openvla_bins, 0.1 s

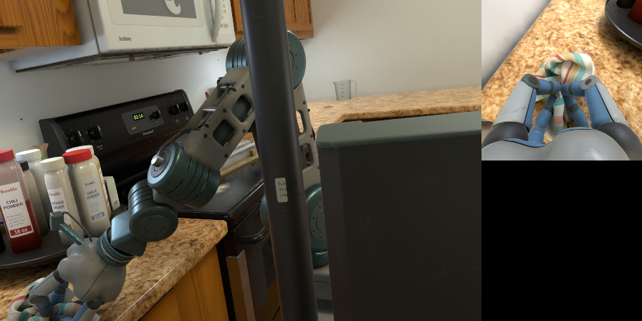R -306 249 649, -68 68 29, 61 30 73, 10, tips 0 -14 153, 10 0 151, 0 15 154, -17 0 154. Base. Camera 1297, -14 -96 -24

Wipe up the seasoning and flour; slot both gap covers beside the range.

122 131 119 128 128 128 0 128 128 128 128 128 128 128 128 128 128 128 128 128 128 128
